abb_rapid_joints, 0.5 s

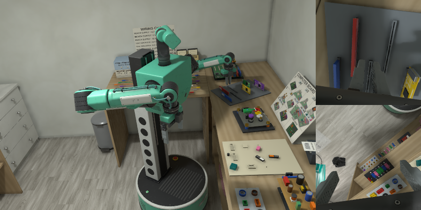R joints 14 115 5 119 121 -94 28, 382 -454 358, 0 0 -100, 0 100 0, 110. L joints -49 46 62 128 70 -110 -42, 226 585 89, 0 0 -100, 63 77 0, 14. Torso joints 601. Base. Camera 932 -1242 1085, -53 68 -51, 82 56 -11
T_ROB_R: MoveAbsJ [13.9,114.9,4.5,119.1,120.6,-94.2,28.2], vmax, fine, tool0;
T_ROB_R: g_MoveTo 110.0;
T_ROB_L: MoveAbsJ [-49.0,45.9,62.5,128.2,70.1,-109.6,-42.0], vmax, fine, tool0;
T_ROB_L: g_MoveTo 13.6;
Set_torso [600.9];
Set_base [0.0,0.0,0.0];

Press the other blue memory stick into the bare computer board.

T_ROB_R: MoveAbsJ [14.0,114.8,4.4,119.2,120.5,-94.2,28.2], vmax, fine, tool0;
T_ROB_L: MoveAbsJ [-48.9,49.8,54.1,139.7,71.9,-107.3,-20.3], vmax, fine, tool0;
